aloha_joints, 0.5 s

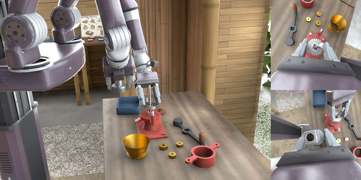R joints 1 14 36 118 63 39 19, 308 -67 246, -12 56 -82, 98 19 -1, 58. L joints -2 24 69 76 97 35 24, 414 48 127, 20 -58 -79, -91 -40 6, 56. Torso joints 838. Base. Camera 453 -956 552, -9 93 -35, 100 8 -5
[-0.037, 0.418, 1.207, 1.322, 1.691, 0.614, 0.418, 0.60, 0.009, 0.251, 0.628, 2.061, 1.100, 0.674, 0.331, 0.61, 0.838, 0.000, 0.000, 0.000]

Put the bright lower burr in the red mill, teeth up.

[0.003, 0.535, 1.173, 1.263, 1.640, 0.673, 0.454, 0.50, 0.010, 0.250, 0.626, 2.063, 1.098, 0.676, 0.333, 0.50, 0.838, 0.000, 0.000, 0.000]
